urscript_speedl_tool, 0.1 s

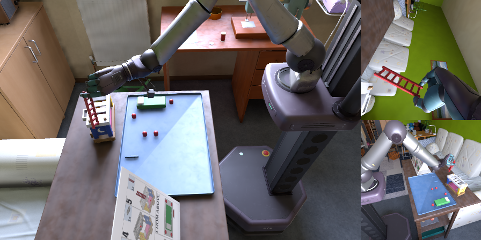R -309 596 609, -92 38 10, -24 -33 -91, 17, tips 15 25 124, 15 69 125, 7 45 63, -10 43 56, -22 42 51. Base. Camera 872, -1 77 63, 100 1 0

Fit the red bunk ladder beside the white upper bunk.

speedl(in_tool([-0.126, -0.038, 0.077, -0.65, -0.12, -0.91]), a=5)
rq_move(250)
set_thumb([0.000, 0.000, 0.000])
set_index([0.000, 0.000, 0.000])
set_middle([0.000, 0.000, 0.000])
set_ring([0.000, 0.000, 0.000])
set_little([0.000, 0.000, 0.000])
set_base([0.000, 0.000, 0.00])
